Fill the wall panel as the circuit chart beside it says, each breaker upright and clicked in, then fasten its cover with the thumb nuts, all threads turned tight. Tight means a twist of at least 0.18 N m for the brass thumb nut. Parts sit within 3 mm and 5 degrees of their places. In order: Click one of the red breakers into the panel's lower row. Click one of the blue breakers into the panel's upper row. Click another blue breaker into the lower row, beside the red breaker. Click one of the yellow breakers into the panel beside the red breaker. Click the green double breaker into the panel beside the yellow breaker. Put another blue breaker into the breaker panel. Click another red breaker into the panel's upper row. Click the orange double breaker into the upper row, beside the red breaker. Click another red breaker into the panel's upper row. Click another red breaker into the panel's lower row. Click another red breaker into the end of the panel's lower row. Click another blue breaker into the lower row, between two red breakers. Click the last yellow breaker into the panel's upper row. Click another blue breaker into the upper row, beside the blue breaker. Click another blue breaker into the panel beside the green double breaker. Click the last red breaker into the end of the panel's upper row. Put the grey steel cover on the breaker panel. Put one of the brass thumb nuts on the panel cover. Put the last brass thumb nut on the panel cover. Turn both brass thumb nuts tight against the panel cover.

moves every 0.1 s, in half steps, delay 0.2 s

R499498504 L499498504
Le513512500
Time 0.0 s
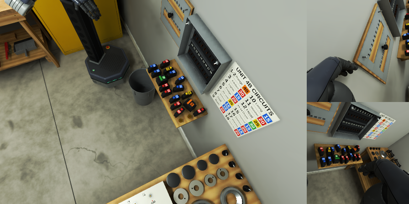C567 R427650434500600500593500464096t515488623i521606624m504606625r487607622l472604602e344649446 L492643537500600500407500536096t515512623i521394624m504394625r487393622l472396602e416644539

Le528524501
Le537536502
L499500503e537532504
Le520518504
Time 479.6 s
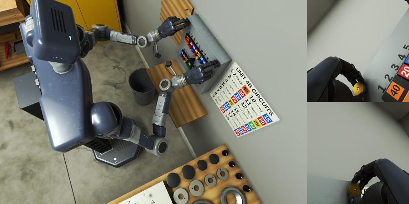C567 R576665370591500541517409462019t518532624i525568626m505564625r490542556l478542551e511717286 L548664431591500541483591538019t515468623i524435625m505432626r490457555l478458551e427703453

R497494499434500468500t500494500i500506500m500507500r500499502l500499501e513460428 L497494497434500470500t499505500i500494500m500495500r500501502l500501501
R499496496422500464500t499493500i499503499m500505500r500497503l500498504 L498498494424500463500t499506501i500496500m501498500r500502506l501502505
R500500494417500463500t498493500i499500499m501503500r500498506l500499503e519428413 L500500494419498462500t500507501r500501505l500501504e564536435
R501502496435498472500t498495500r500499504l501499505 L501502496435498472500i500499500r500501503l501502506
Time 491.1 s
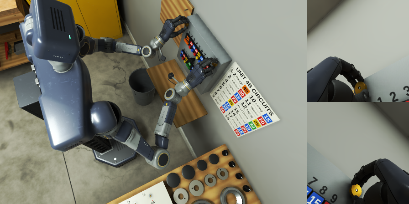C567 R575665370591499542496400507018t513534623i525564625m508569627r491541557l479540552e512710272 L548664431591499542504600493016t524465622i523433626m505435625r490459557l479459552e435715441

R507508489506502504500t507514495m497480492r499502499l500501499 Lt486484493i498523492r500499499
Rm497478491
Rt507515495i497489496m497477490 Lt484484493
Rt503508498i498494498m500488496 L501504491t492492497i500512497m500506497
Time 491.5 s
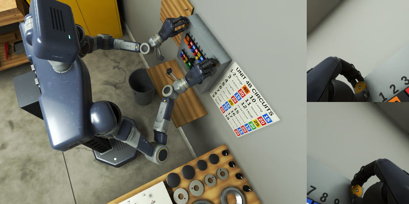C567 R575665371591499542502400494018t515534623i525564625m508570628r490542556l478541551e512713276 L548664432591499542498600507016t525465623i523432626m506435625r490458556l478458551e432713444

R503506490t499500500i499499500m501501500r500499500 L500496494499502504500t501500500i501500500m500501500r500501500
Rt499498500i499501500m501502500l500500501 L500492494491500499500t501501500i500498500m500498500
R500504489t499496500i499501500m501503500 L498494494478500491500t500502500i499496500m500497500e518506485
R496502489t500495500i499502499m502502499 L500494494457500479500t499502500i499495500m500495500
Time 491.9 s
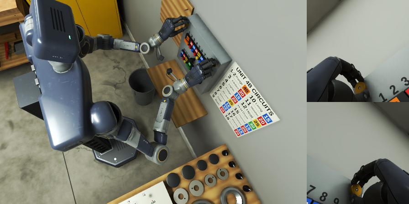C567 R575665370591499542502400493019t516534623i526566626m506571628r490542556l478542551e512713276 L548664431591500542497600506017t524466623i524433626m505435625r490458556l478458551e432713444

R491502486t500491501i499505499m501505499r500499502l501499502 L501494496434500470500t497507500i500494500m500493500r500501502l500501501
R482500479500500500500t500490501i498505499m500503498r500499504l501498503 L499500496440500474500t493509500i500497499m501496500r500501504l501503503
R471500470i497504499m499500498l501497504 L496500495472498486500t491510500r500501507l501502505
R464500457495500498500t500495501i498502500m499498499r500499506l500499505 L495498498494498496500t493505501i500501500
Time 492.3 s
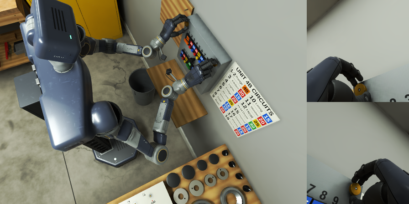C567 R574666370591500541503400493030t515529623i526572626m508576627r490541556l478541552e510714275 L548663431591500541512596473027t524471623i523428626m505430625r490459556l478458551e439717437

R467502442487500494500i499500500m499497499 Ll500500502
R470502426485500493500t500498500r500500504e450488416 Lr500500502l500500502
R473504416482500491500m500499500r500500502l501500502e444472405 Lr500500502
R476502413482500491500r500500502 Li501501499r500500502
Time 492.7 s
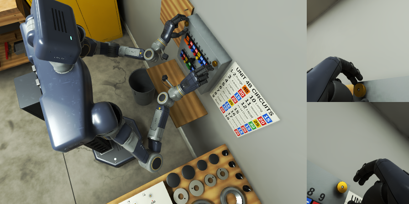C567 R568666360591500541501400498039t515521624i523575625m507575625r490540563l478539557e502716266 L548663431591500542517591461037t515479624i523427626m506428625r490460563l479461556e442718433

R479502414482500491500 Lr500500502l500500502
R480504431485500493500l500500501
R485504452490500497500 L498500501
R491502474493500498500 Ll501500501
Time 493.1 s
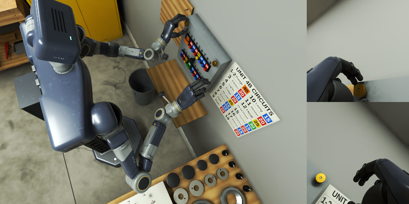C567 R563667341591499541494401511040t515520624i523574625m507574625r490540565l479539559e489708246 L548663430591500542517591462036t515479624i524428625m506428625r490460565l478461558e442718434

R495500491
hold
hold
hold
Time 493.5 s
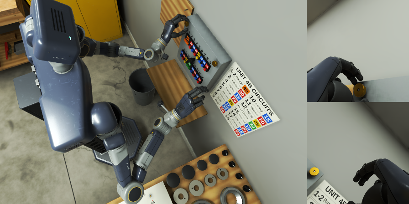C567 R561668334591500542492402517040t515520624i523574625m507574625r490540566l478539560e483702238 L548663430591500542517591462036t515479624i524428625m506428625r490460566l479461559e442718434

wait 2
L494498502
hold
L496500501
hold
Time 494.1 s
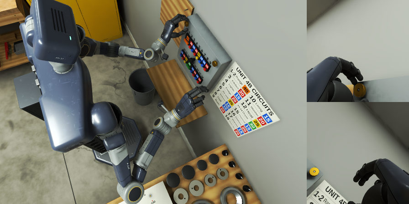C567 R561668334591500541493402516040t515520624i523574625m507574625r490540566l478539560e483702238 L548663431591500542517591462036t515479624i524428625m506428625r490460566l479461559e442718434

hold
Lt500496500i500503500m500503500
Lt500495500i500509500m500509500
Lt500495500m500504500
Lt500495500i500504500m500504500
Lt500496500i500503500m500499500
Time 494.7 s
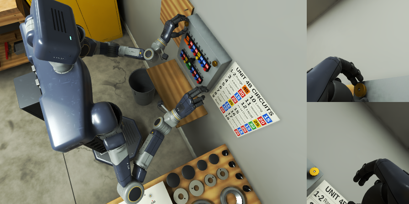C567 R561668334591500541493402516040t515520624i523574625m507574625r490540566l478539560e483702238 L548663431591500542517591462030t515476624i524431625m506431625r490460566l479461559e442718434

Lt500496500i499500500
Lt500495498i499502499m500503499
Lt501487496i499506498m500507498r500500497l500500498
L498500501t501489497
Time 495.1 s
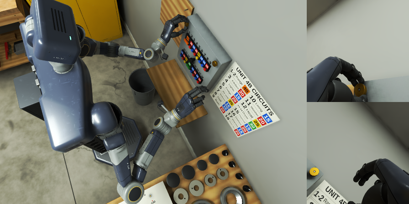C567 R561668334591500541493402516040t515520624i523574625m507574625r490540566l478539560e483702238 L548663431591500542517591462021t515471624i524436625m506433625r490460566l479461559e442718434

L497506499t501488496i499507498m500507497r500500497l501500497
L498512494505500502500t501485496i498508498m499508497r500500497l501499497
L499514496520500510500t501483494i498510497m499510496r500500497e484496516
L499510498534502518500t501483494i498513496m499513495r500500497l500500498e472490529
L499508498539502520500t500482493i498517494m500516493r500500497l500500498e469488532
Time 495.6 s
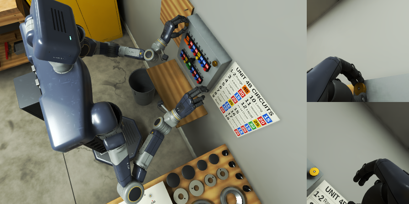C567 R561668334591500541493402516040t515520624i523574625m507574625r490540566l478539560e483702238 L548664430591500542517592465018t516467623i524435625m506432625r490460562l479460556e442718434

L497508499541500522500t499482493i498518494l500500498
R498500501 L499508498543502521500t497482493m500515494r500499497l500499498
L499510496543502521500t494482493m500514495l500499498
L499510496541502522500t492482493m500512495
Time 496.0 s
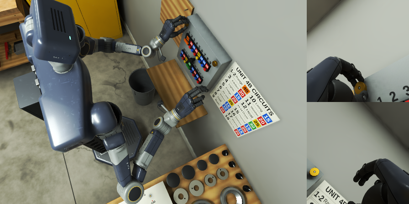C567 R561668334591500541493402517040t515520624i523574625m507574625r490540566l478539560e483702238 L548664431591499542503600494017t521466623i524434626m506434625r490460559l479460553e436715440

L497508499536502519500
L497508499524502513500t490484493r499499499l500499499
hold
Lt487485493r499498499
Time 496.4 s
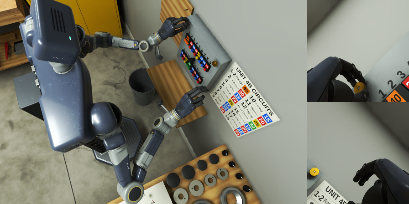C567 R561668334591500541493402516040t515520624i523574625m507574625r490540566l478539560e483702238 L548664431591499542491597521014t523464622i525435625m504434625r490459557l478459551e430711447

L499508498501500504500
Lt486486494m502514494
hold
Lt492490497i497512496m501511496
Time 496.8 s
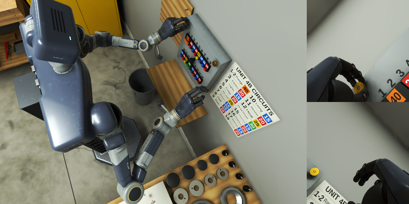C567 R561668334591500541493402516040t515520624i523574625m507574625r490540566l478539560e483702238 L548664431591499542490597523014t523464622i525436625m504433625r490457556l478458551e429710447

L497508499t496496499i499504499m500504499
Lt500501500i500499500m500499500
Lt500502500i500498500m500498500
L497506499t500504500i500498500m500497500
Lt500504500i500498500m500497500
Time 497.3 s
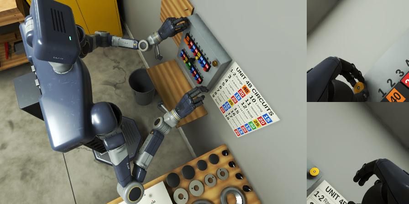C567 R561668334591500541493402516040t515520624i523574625m507574625r490540566l478539560e483702238 L548665431591500542490597523016t524464623i525434626m503432625r490457556l478458551e429710447

Lt496511501i499494499m501494499r500502504l500502504
Lt494511501i498494499m503494499r500501504l500501503
Lt494510501i498496499m503495499r500502507l501502506
Lt495506501i499500500m503498500l501500503
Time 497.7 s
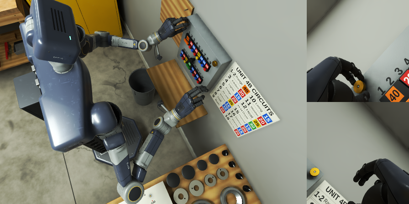C567 R561668334591500541493402517040t515520624i523574625m507574625r490540566l478539560e483702238 L548665431591500542489597523027t523469623i526429626m503426626r490458556l478459551e428710447

L496498499m501502501r500500504l500500503
L493498498m500504500r500500502l500500502
L493498498r500500502
L488498496m500502500
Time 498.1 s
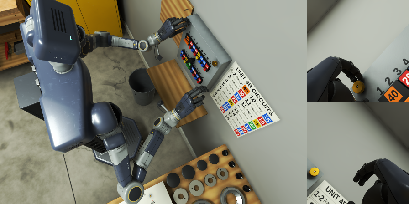C567 R561668334591500541493402516040t515520624i523574625m507574625r490540566l478539560e483702238 L548666431591501542489597523041t516480624i524426625m507422625r490460563l478460557e428710447

L481498494r500500502l501500501
L468500494e477506500
L455500499499500498500e463508498
L438502511497500497500l500501501e443512494
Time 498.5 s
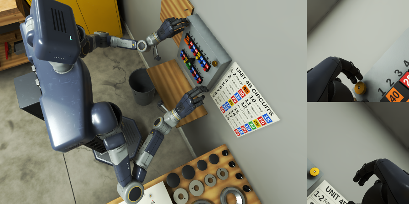C567 R561668334591500541493402516040t515520624i523574625m507574625r490540566l478539560e483702238 L546665430591501542489597523039t515480624i524426625m507426625r490460565l478460558e427711447

L426502526495500498500
L420502536495500498500
L418504539493500498500
L420506538493500498500
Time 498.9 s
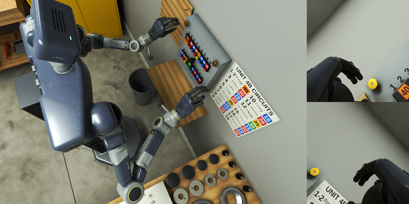C567 R561668334591500541493402516040t515520624i523574625m507574625r490540566l478539560e483702238 L533666432591500542490597521039t515480624i524426625m507426625r490460566l478461560e414714446

L426504536495500498500
L444502528497500497500
L464502519497500499500
L482500510
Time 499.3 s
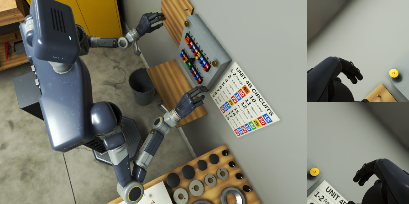C567 R561668334591500541492402517040t515520624i523574625m507574625r490540566l478539560e483702238 L516667441591500542492598517039t515480624i524426625m507426625r490460566l478461560e394712443

hold
hold
hold
hold
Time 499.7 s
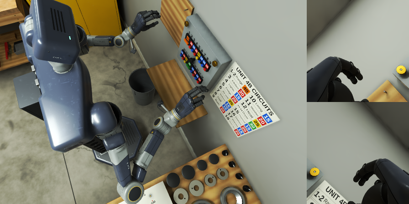C567 R561668334591500541493402517040t515520624i523574625m507574625r490540566l478539560e483702238 L511667443591500542492598516039t515480624i524426625m507426625r490460566l478461560e388709443

hold
hold
L497500499
hold
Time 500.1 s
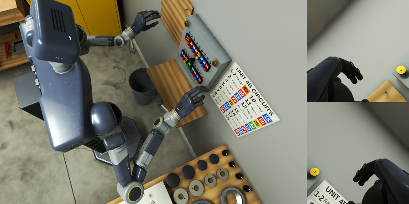C567 R561668334591500541493402517040t515520624i523574625m507574625r490540566l478539560e483702238 L511667443591500542492598516039t515480624i524426625m507426625r490460566l478461560e388710443

hold
hold
hold
hold
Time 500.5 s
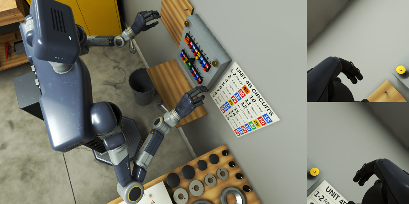C567 R561668334591500541493402517040t515520624i523574625m507574625r490540566l478539560e483702238 L511667443591500542492598516039t515480624i524426625m507426625r490460566l478461560e388710443

done
